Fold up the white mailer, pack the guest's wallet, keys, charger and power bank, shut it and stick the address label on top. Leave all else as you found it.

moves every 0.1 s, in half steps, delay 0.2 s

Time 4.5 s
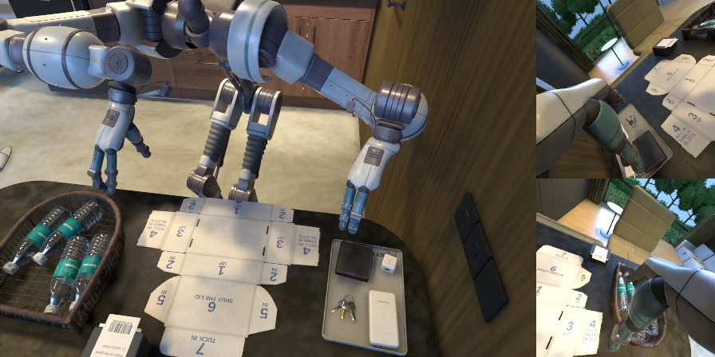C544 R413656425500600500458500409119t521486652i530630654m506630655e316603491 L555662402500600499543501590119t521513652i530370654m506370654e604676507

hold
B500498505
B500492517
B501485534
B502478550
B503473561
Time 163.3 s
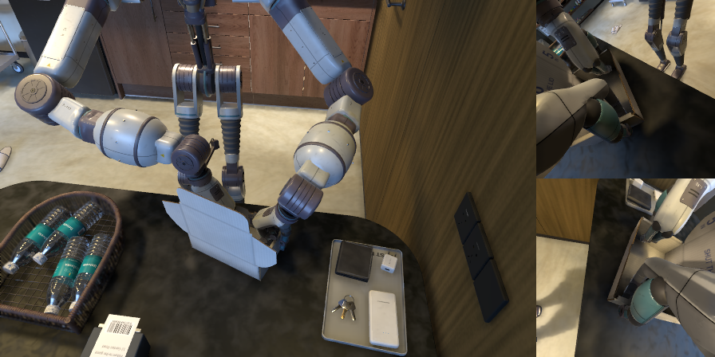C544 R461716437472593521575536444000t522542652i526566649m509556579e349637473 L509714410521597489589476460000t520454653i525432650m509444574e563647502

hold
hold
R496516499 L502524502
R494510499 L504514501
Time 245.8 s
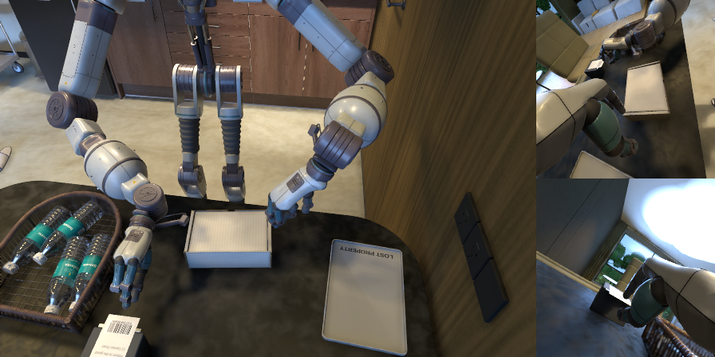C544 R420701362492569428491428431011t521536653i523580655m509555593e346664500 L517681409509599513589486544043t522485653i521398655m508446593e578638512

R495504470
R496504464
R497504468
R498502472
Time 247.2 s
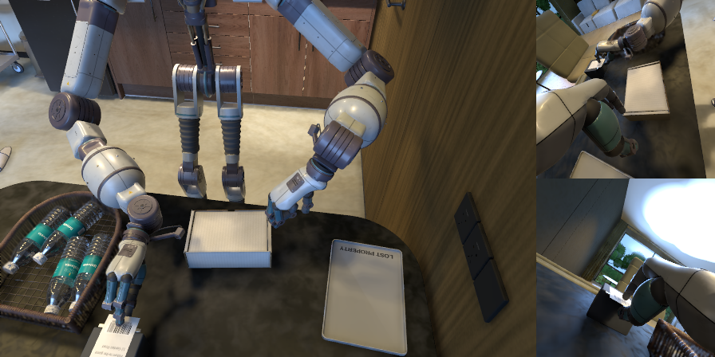C544 R419702352492569428491428431005t521540653i524575655m509555593e351662495 L517681408509599513589486544043t522485653i521398655m508446593e578638512

Rt500504500i500495500
Rt500504500i500495500
Rt500505500i500497500
Rt500506498i501494498m500500499
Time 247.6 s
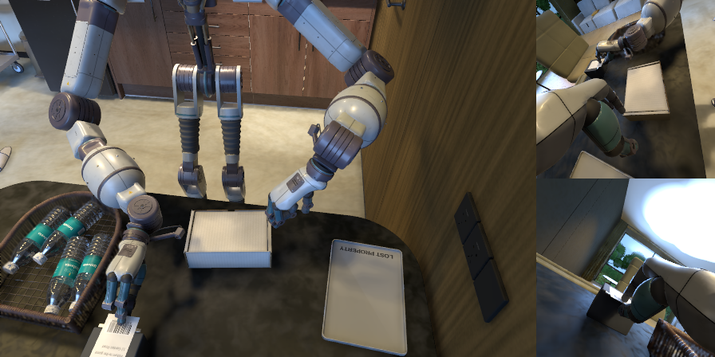C544 R419702352492569428491428431000t521544653i524570655m509555593e351662495 L517681409509599513589486544043t522485653i521398655m508446593e578638512

R500502500t501512496i502488495m500499496
Rt502516493i503482492
Rt502515494m500500496
Rt501515495i503482493m500500496
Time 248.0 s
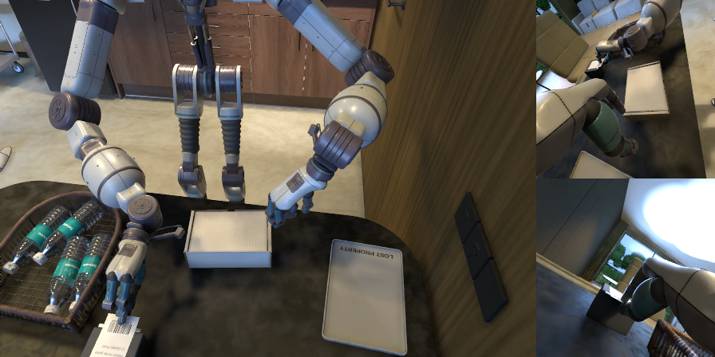C544 R419702352492569428491428431000t522547653i524569655m509554590e351662495 L517681409509599513589486544043t522485653i521398655m508446593e578638512

Rm500500496
Rm500500496
Ri503481493m500500496
hold
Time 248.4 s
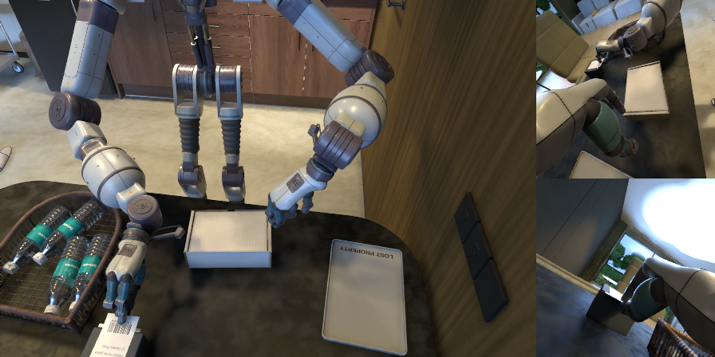C544 R419702352492569428491428432000t522549652i525569655m509554585e351662495 L517681409509599513589486544043t522485653i521398655m508446593e578638512

R501498506i503482493m500500496
R503490514e484496502
R504482520
R504472528i503481493m500502498
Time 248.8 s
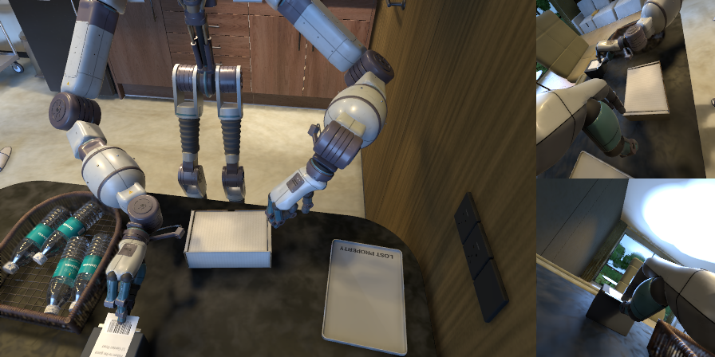C544 R419701352491569428491428432000t522550652i524569655m509554581e350662495 L517681408509599513589486544043t522485653i521398655m508446593e578638512

R502466526
R504462526
R504454528
R503444532e469490507
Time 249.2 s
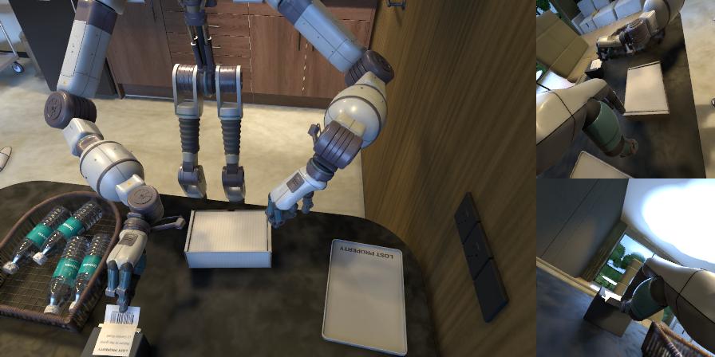C544 R420695357492569428491428431000t521550652i525565654m509556578e345662497 L517680409509599513589486544043t522485653i521398655m508446593e578638512

R506432544e465488508
R510428553e468492511
R533444562498498500500e485506516
R559462569494496501500t503513495i503486494e506516517 L500500500
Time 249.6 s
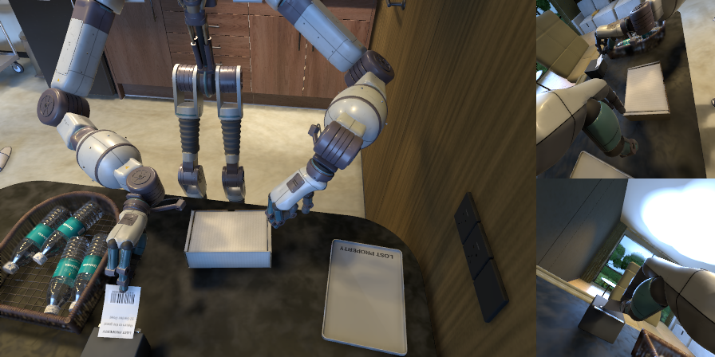C544 R421682365492569428491428431000t521550652i525565654m509556578e338660499 L517680408509599513589486544043t522485653i521398655m508446593e578638512

R574480573490494502500e521526520
R580486572488494501500e527528520
R580494574490494500500e531530520
R580496574490494500500e535528519
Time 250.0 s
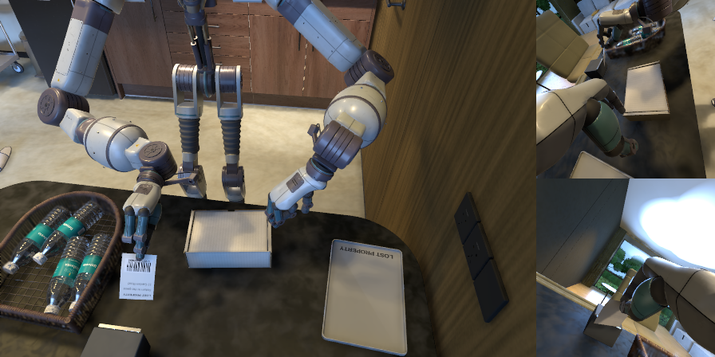C544 R433674380494566425494425435000t522550652i526565654m509556578e341665503 L517680408509599513589486544043t522485653i521398655m508446593e578638512

R578500575490494500500e537528520
R578502575488494501500e540528522
R578504575488494501500e541528519
R580506574490494500500e543526519
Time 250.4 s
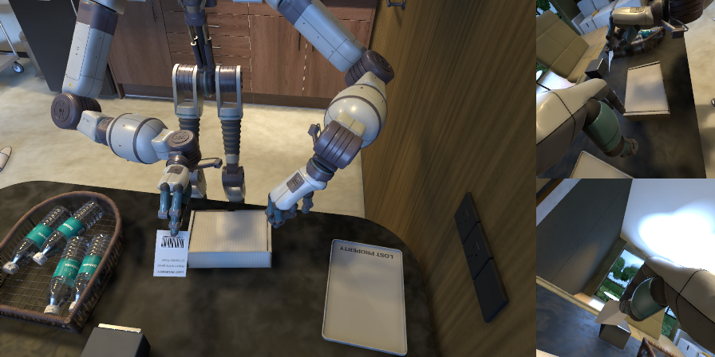C544 R449673396497560420496420440000t522550652i526565654m509556578e348671508 L517680408510599513589486544043t522485653i521398655m508446593e578638512

R580506574490494500500e546526520
R576508571490494500500e546524520
R561526560492496502500e537520520
R544534541494496501500
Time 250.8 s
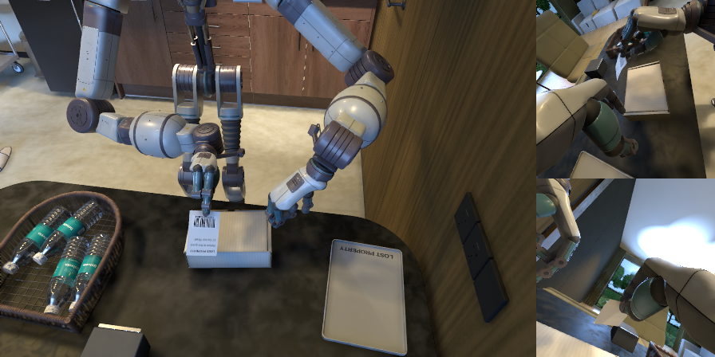C544 R466674412500553415499415447000t522550652i526565654m509556578e358676512 L517680408510599513589486544043t522485653i521398655m508446593e578638512

R523526519
hold
hold
hold
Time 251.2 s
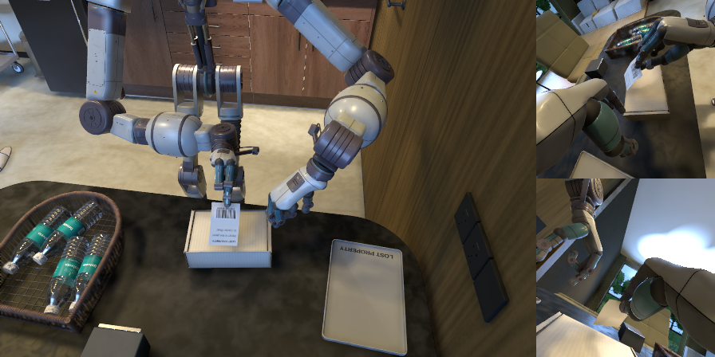C544 R474679419502550413501413450000t522550652i526565654m509556578e362678514 L517680408509599513589486544043t522485653i521398655m508446593e578638512

R500524502t503513495
R501546506
R501550514
R500538518e500506510 L494502499
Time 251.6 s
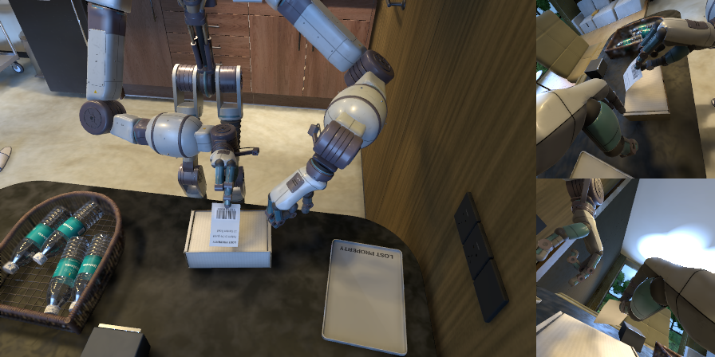C544 R474684420502550414501414450000t522550652i527565654m509556578e362679516 L517681408510599513589486544043t522485653i521398655m508446593e578638512

R501532520 L463508498
R500532518 L426516498
R500532516 L407518498
R499530515 L407518496
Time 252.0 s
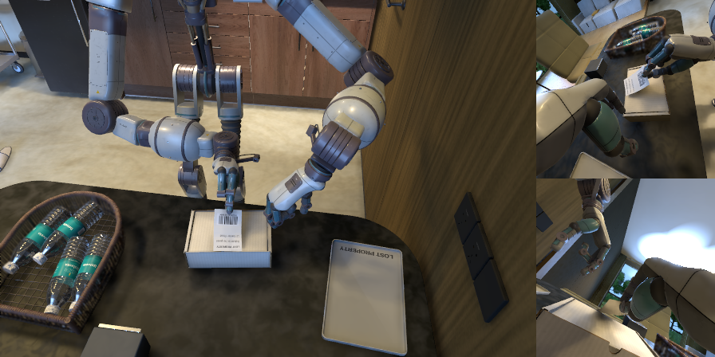C544 R474690423502550413501413450000t522550652i527565654m509556578e362681519 L512682408509599513589486544043t522485653i521399655m508446593e575641510

R500518510 L409522498
L414528499
R500500500t504513495 L434536500
L459544501
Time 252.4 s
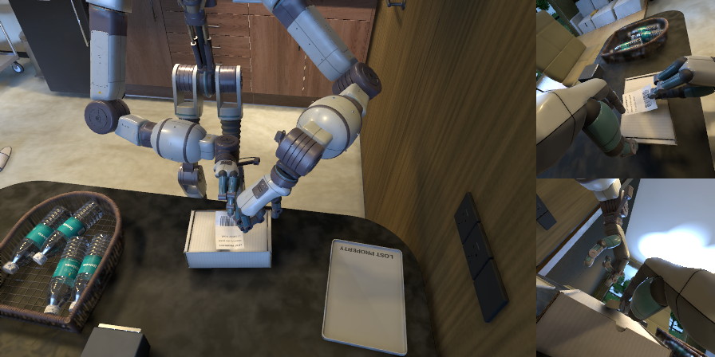C544 R474695426502550413500413450000t522550652i527565654m509556578e362681521 L492686408510599513589485544043t522485653i521398655m508446593e565647504

L482532502
hold
hold
hold
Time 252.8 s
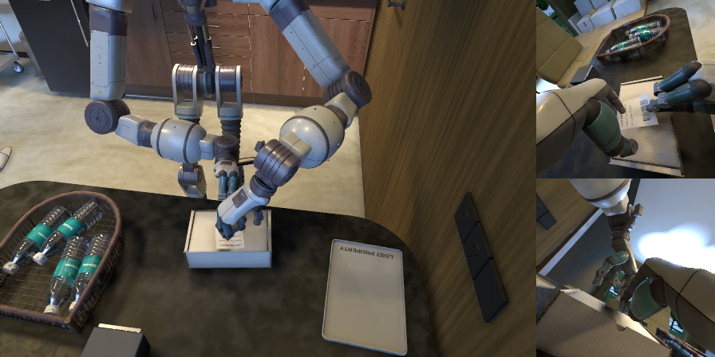C544 R474695426502550414501413450000t522550652i527564654m509556578e362681521 L484693408510599513589486544043t522485653i521398655m508446593e562650504

L500518502
L501532504
L501536504
L500526502
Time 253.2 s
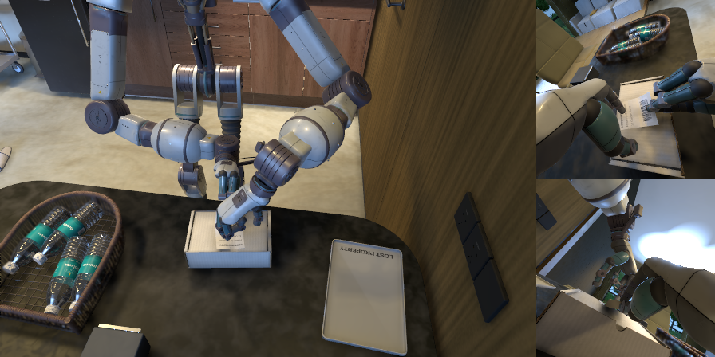C544 R474695426502550414501413450000t522550652i527564654m509556578e362681521 L485695408509599513589486544043t522485653i521398655m508446593e562651505

L500522502
Rt503510497i501490496
Rt501503499i500496499 L504520501i500497500
Rt500499500i500501500
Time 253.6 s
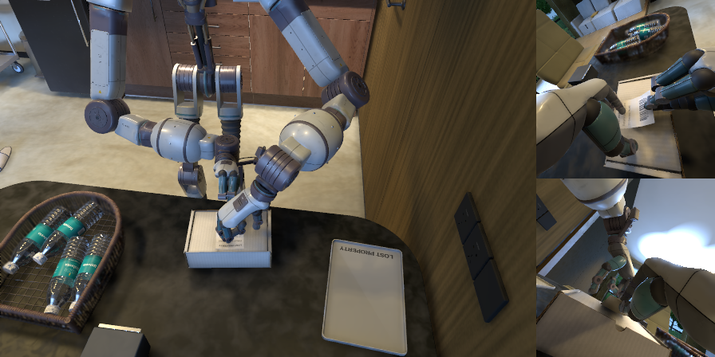C544 R474695426502550413500413450000t523550652i527565654m509556578e362681521 L484698408507599512589488544041t522485653i522401655m508446593e561652506

Li500496500
Rt500499500i500501500 Li499495500
Rt500499500i500501500
Rt500497500i500503500 Li499495501
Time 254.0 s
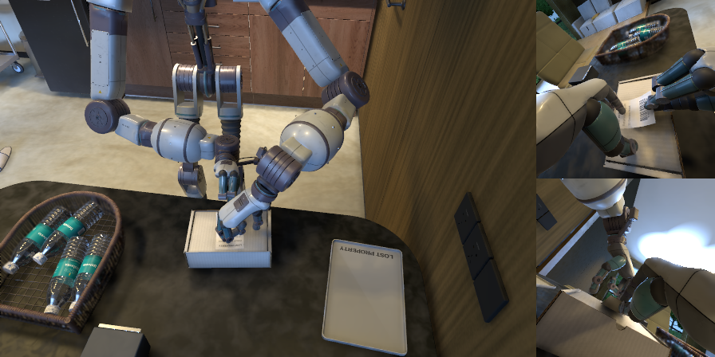C544 R474695426502550414501413450000t523548652i526566654m509556578e362681521 L484698408507599511589489544041t522485653i522401654m508446593e562652506

Rt500495500i500504500 Li499495501
Li499494501
Rt501496500
hold
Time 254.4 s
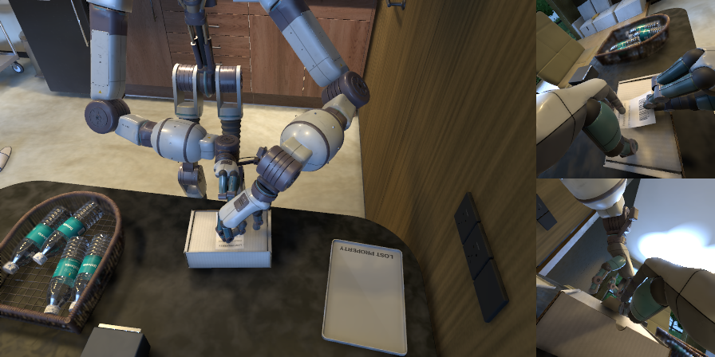C544 R474695426502550413501413450000t523544652i526569654m509556578e362681521 L484698408507599511589489544042t522485653i522401654m508446593e562652506

R500500500 Li499493500
R501502504t500501500
R502502508t500502499 Li499493501
R502500510 Li498492501
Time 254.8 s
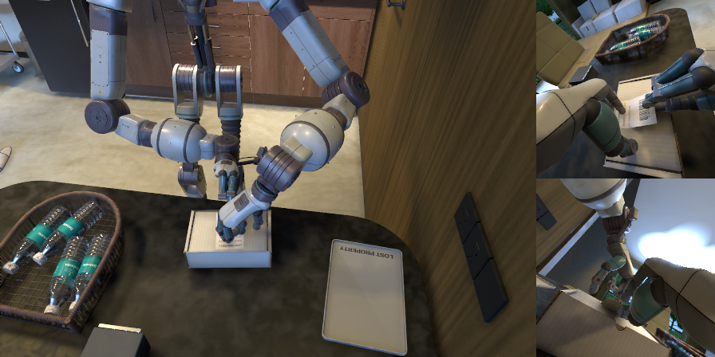C544 R474695426502550413501413450002t523541652i526570654m509556578e362682521 L484698408507599511589489544042t522485653i522401654m508446593e562652506

R501500512t500503499
R501500514 Li498491500
R501500512t499501500i499502500m500499504
R501502504i498503500m500498508 Li498491500
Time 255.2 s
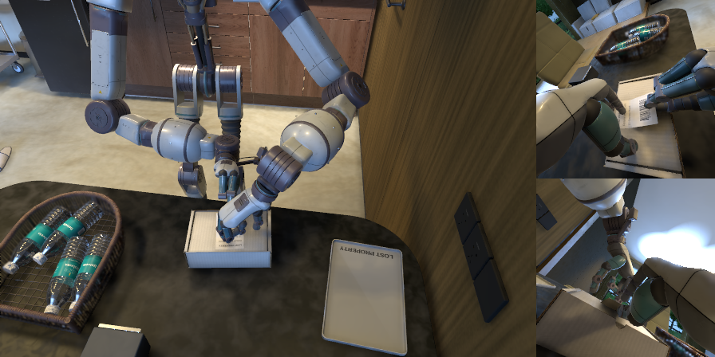C544 R474696428502550413501413450000t523543652i526570654m509556578e362682522 L484698408507599511589489543042t522485653i522401655m508446593e562652506

R501504504t498498501i498504500m500498509e498498498
R499504504m500499509
R499502504i499502501m500500503 Li499491500
R499504506m500500503
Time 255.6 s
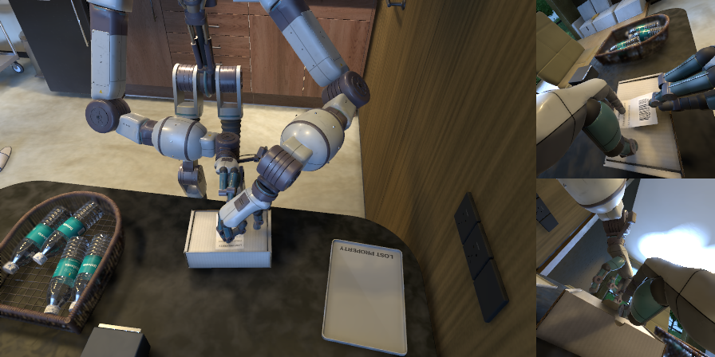C544 R474696430502550413501413450002t522542652i524574654m509554587e361682523 L484698408507599511589489544042t521485653i521400655m508446593e562652506

Rm500500503 Li499490499
hold
Rm500501502
hold
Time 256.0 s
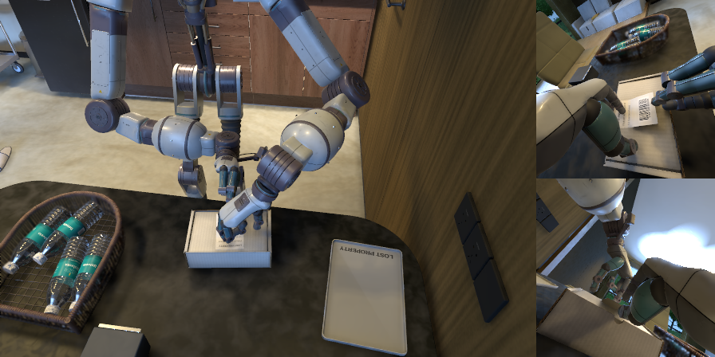C544 R474696432502550413501413450003t521541653i524575655m509554592e361682523 L485698408507599511589489544042t521485653i521399654m508446593e562652506

hold
Li498490500
R501502496 Li498490501
hold
R501502496
hold
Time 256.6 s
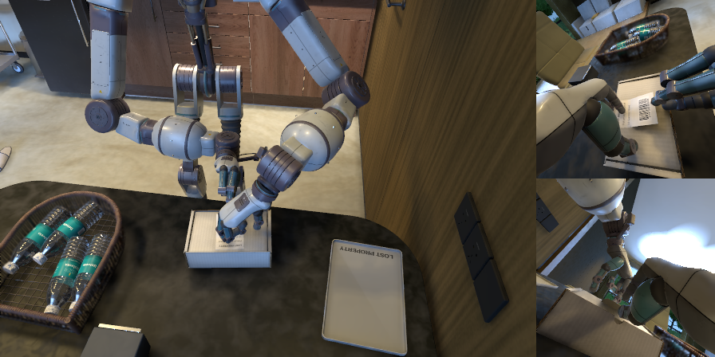C544 R474696432502550413501413450004t521541653i524575655m509555593e361682523 L485698408507599511589489544042t522485653i521399655m508446593e562652506

hold
hold
R480502502513500501500
R460500505525500501500
R434496488529500500500e438488506
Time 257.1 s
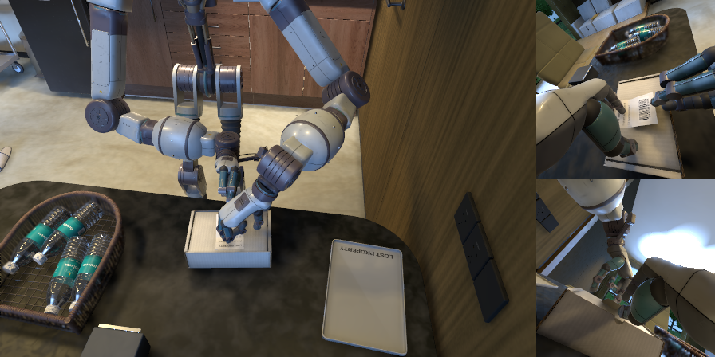C544 R473696432502553415501415447004t521541653i524575655m509555593e360682524 L485698408507599511589489544042t522485653i521399655m508446593e562652506

R416494466527500500500e428476492
R418504457523500501500e432474491 Li499490499
R439514465516500500500e450480495 L498520500
R467526481e475492499 L492518508i499489499
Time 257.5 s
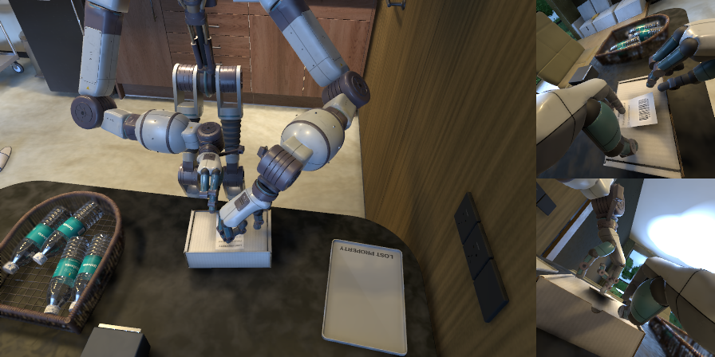C544 R458696428502568426501426432004t521541653i524575655m509555593e346678524 L485698408507599511589489544042t522485653i521399655m508446593e562652506

R488524492e495498503 L484514518
R498520498t499497501 L475514534
Rt499492503 L474516549
R499512496t499490503 L482516557i501496500
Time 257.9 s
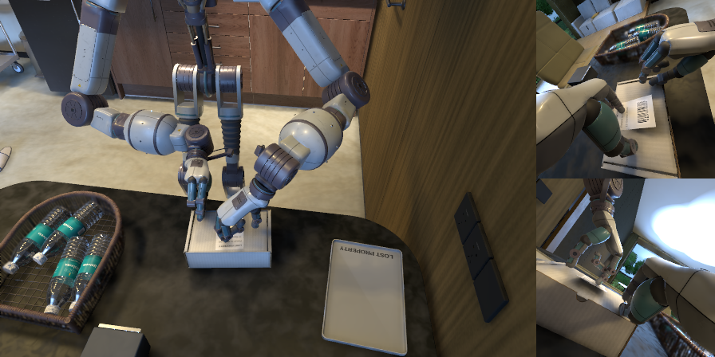C544 R453699426502570429501429430000t522548651i524575655m509555593e343677524 L482698411508599511589488544045t521485653i520393654m508446593e562653507

Rt498488504 L493516561i502501501
R501512496502500502500t498486504 L505516560i502505501
Rt498484504 L517516556i503508501
R501512496t498482504 L533514536i503510501
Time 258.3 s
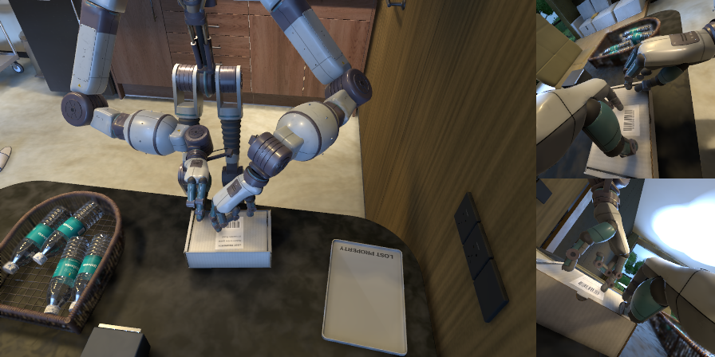C544 R453699426502571429501429429000t522549651i524575655m509555593e343677524 L480698423508599511589488545048t521485653i520387654m508446593e567653515

Rt498480504 L548514512i503512501
Rt497479504 L545514482i502513501
Rt497478504 L534512460i501513500
Rt497477504 L518512445i499511500
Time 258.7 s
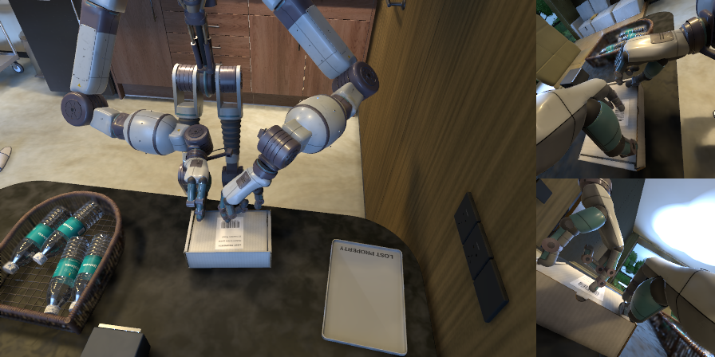C544 R453699426502571429501429429000t523548652i524575655m509555593e343677524 L487698426507599511589489544045t521485653i523394655m508446593e572650520

Rt497475504 L511512438
Rt497474504 L506510437i498501500
Rt497473504 L502508438i497496500
Rt497473504 L492508446i497492501
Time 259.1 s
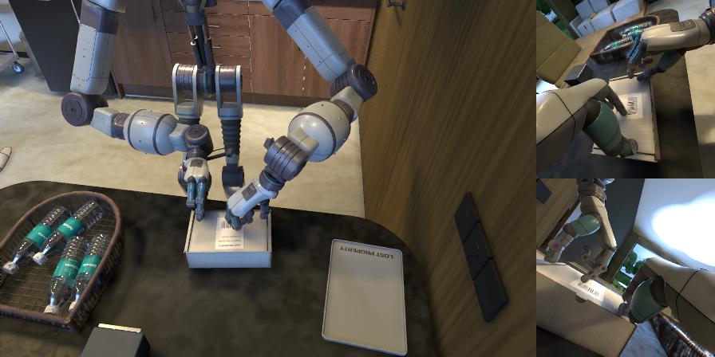C544 R453699426502570429501429430000t522546652i524575655m509555593e343677524 L489698415508599512589488543037t522485653i524409654m508446593e567650512

Rt497472504 L476508456i497489501
Rt497471503 L459510474i497487501
R500516500t497469503i500501500 L450508487i497485501
R500502500t497465502i499504499 L462492496i497483501
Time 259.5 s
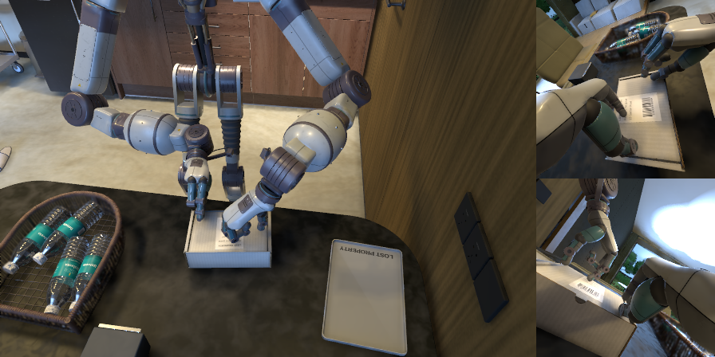C544 R453699425502570429501429430000t522545652i524575655m509555593e343677524 L485698406508599513589487543037t521485653i522409654m508446593e561651504

R498484500t497460502i499507500 L485470499i497483500
R493456504t497461501i499507500e490492492 L516438500i498489499
R483434508t498468500e479486488 L543416500i501502500
R462428513t499483499e460478497 L569426505i502507500
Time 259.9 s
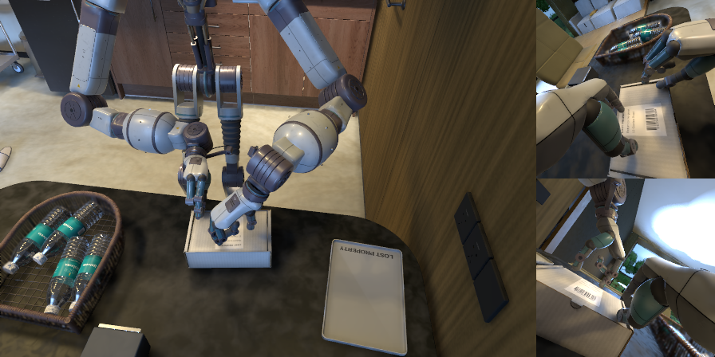C544 R452693425502571430501430429028t520520654i523581655m509555593e342676523 L482691406509599513589486544046t522485653i520391654m508446593e560650501

R440434518t501517500e440474507 L588446507
R427440521t502527500e431470514 L600456508i501504500
R431448520t502525500e434470517 L600458508
R457468510t501513499e459478511 L600456506
